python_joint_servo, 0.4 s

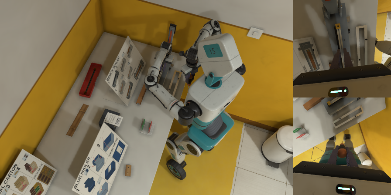R joints 115 11 -74 115 126 -98 -62, 225 -9 298, -9 -5 -99, -15 -99 6, 29. L joints 84 -1 -84 66 -98 93 4, 493 -55 98, 0 0 -100, -90 -45 0, 13. Torso joints 330. Base. Camera -258 925 1788, 33 -37 -87, -69 -72 4
right.servo_j([2.001, 0.193, -1.292, 2.000, 2.207, -1.717, -1.076])
right.gripper.move(0.029)
left.servo_j([1.464, -0.025, -1.467, 1.155, -1.713, 1.626, 0.062])
left.gripper.move(0.013)
torso.move(0.330)
base.move(0.000, 0.000, 0.000)

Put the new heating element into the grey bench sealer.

right.gripper.move(0.000)
left.servo_j([1.457, -0.009, -1.469, 1.160, -1.717, 1.619, 0.068])
left.gripper.move(0.009)
